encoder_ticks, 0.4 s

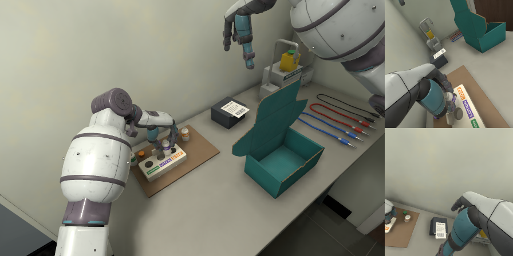R joints 97 19 -42 97 39 -110 45, 802 -38 1226, 0 0 -100, 100 0 0, 85, tips 21 -14 152, 22 130 152, 9 54 93. L joints 72 34 -31 81 76 -85 -45, 810 229 941, 0 0 -100, -35 94 0, 21, tips 22 -37 153, 34 -79 154, 9 -78 155. Torso joints 469. Base. Camera 276 252 1471, 73 -18 -67, -31 -95 -8
3146,2263,1572,3149,2486,795,2562,85,21,-14,152,22,130,152,9,54,93,2871,2440,1701,2970,2915,1079,1534,21,22,-37,153,34,-79,154,9,-78,155,469,0,0,2048

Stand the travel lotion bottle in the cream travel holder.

3146,2264,1572,3148,2486,795,2561,86,21,-14,152,22,130,153,9,54,93,2861,2463,1714,2969,2930,1071,1514,6,23,-54,149,32,-70,152,9,-69,151,469,0,0,2048
